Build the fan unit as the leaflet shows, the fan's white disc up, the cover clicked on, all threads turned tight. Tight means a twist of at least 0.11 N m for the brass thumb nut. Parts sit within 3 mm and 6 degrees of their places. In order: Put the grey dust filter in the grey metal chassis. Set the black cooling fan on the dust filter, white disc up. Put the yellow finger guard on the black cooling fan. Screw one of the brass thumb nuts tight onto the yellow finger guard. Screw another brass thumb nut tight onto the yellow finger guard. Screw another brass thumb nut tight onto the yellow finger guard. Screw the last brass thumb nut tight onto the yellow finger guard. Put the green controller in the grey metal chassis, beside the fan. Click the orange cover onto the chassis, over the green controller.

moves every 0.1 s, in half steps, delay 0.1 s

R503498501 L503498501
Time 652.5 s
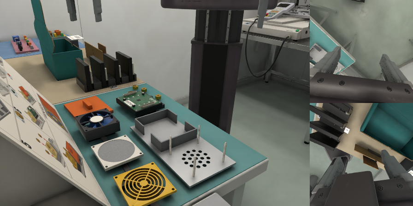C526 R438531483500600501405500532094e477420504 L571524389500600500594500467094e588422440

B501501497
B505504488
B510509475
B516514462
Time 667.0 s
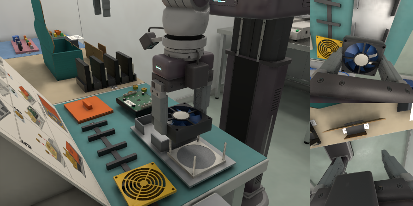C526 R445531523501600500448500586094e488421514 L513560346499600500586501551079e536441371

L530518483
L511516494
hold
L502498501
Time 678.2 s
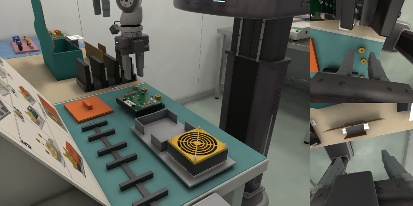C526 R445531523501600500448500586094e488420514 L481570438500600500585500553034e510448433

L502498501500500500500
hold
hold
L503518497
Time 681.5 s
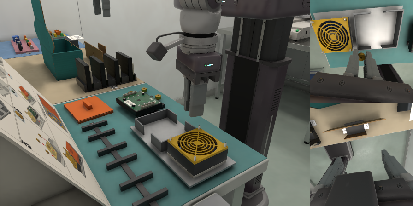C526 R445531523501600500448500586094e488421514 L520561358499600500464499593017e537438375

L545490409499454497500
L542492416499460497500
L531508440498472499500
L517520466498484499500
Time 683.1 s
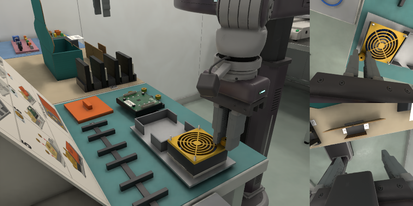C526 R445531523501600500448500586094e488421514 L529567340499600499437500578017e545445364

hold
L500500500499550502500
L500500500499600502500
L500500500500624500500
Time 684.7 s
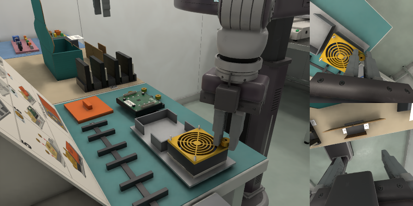C526 R445531523501600500448500586094e488421514 L529567341499600500571501430017e545446365

L500500500498626499500
L500500500498624499500
L500500500497624501500
L500500500497624501500
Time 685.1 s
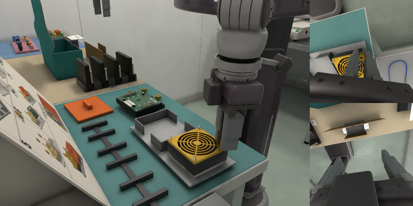C526 R445531523501600500448500586094e488421514 L529567341499600500489500401017e545446365

L500500500497624501500
L500500500497626501500
L500500500497626501500
L500500500497624501500
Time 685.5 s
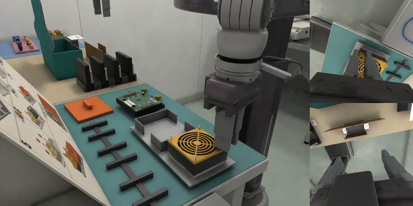C526 R445531523501600500448500586094e488421514 L529567340499600500416499446017e545446365

L500500500497622501500
L500500500497610501500
L500500500497590501510
L500500500500552500509
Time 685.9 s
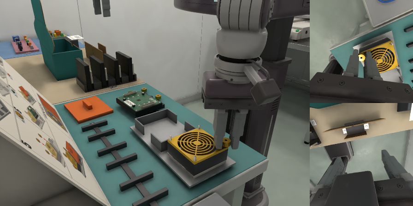C526 R445531523501600500448500586094e488421514 L529567340499600499402499521022e545446365

L500500500500520500500
hold
hold
hold
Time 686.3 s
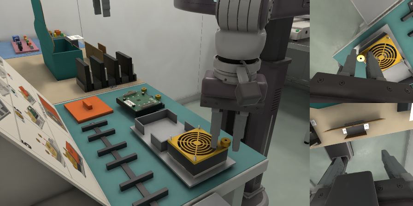C526 R445531523501600500448500586094e488421514 L529567340499600499404499530026e545446365

L502498501500450500500
Re500502500 L502498501500400500500e496496494
L502498501502378501500
L502498501502376501500
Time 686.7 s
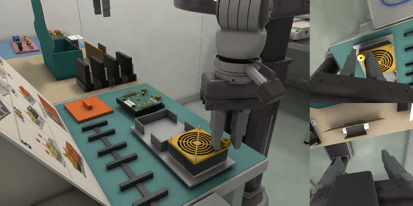C526 R445531523501600500448500586094e488421514 L529567340499600500403499474026e545446364

L502498501500374500500
L502498501500374500500
L502498501502376501500
L502498501502376501500
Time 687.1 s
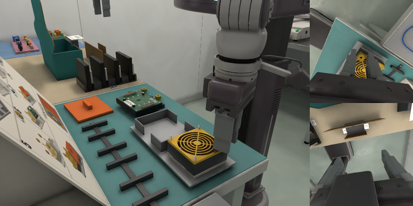C526 R445531523501600500448500586094e488421514 L529567340499600500460499408026e545446364

L502498501502376501500
L502500501502374501500
L502500501502374501500
L502498501503376499500
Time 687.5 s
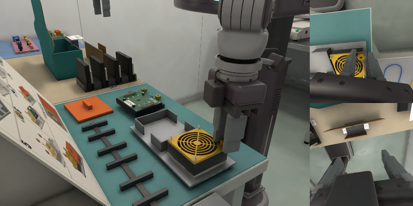C526 R445531523501600500448500586094e488421514 L529567340498600500547501412026e545446364

L500498500503376499500
L500498500500376500500
L501498503500376500500
L501498503502374501500
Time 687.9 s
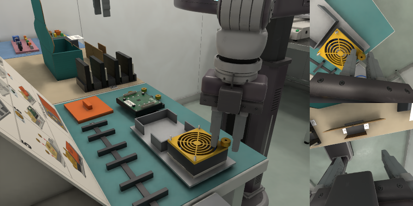C526 R445531523501600500448500586094e488421514 L529567340499600499598501481026e545445364

L502498501502374501500
L502500501502376501500
L502500501502376501500
L502498501500376500500
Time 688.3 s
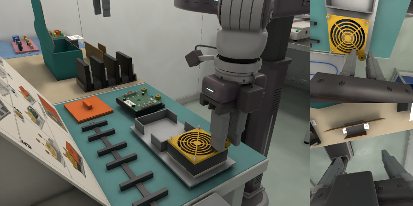C526 R445531523501600500448500586094e488421514 L529567340498600500576501565026e545446364

L502498501500374500500
L502498501502374501500
L502500501502376501500
L502498501502380501500
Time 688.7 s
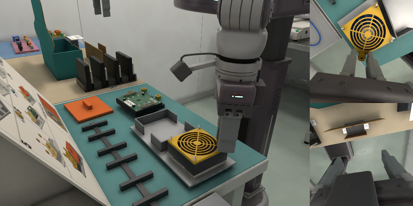C526 R445531523501600500448500586094e488421514 L529567340498600500496500600026e545445364

L502498501500396500500
L502498501500418500485
L502498501500452500500
L502498501
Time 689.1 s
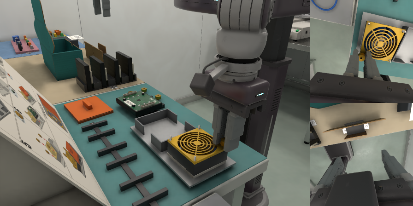C526 R445531523501600500448500586094e488421514 L529567340499600499441500581017e545445364

hold
L502498501500500500493
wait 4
L502498501500550500500
L502498501498600499500
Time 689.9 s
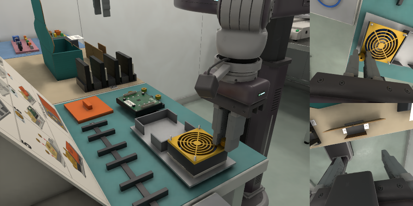C526 R445531523501600500448500586094e488421514 L529567340499600499450500587016e545445364

L502498501498624499500
L502498501498624499500
L502498501499624502500
L502498501499624502500
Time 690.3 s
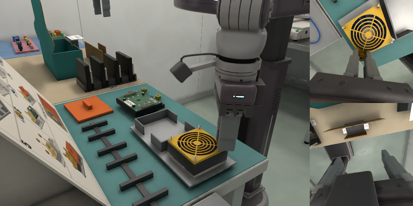C526 R445531523501600500448500586094e488421514 L529567341498600500536501593016e545445364

L503498499498624499500
L503498499498626499500
L501498498497626501500
L501498498497624501500
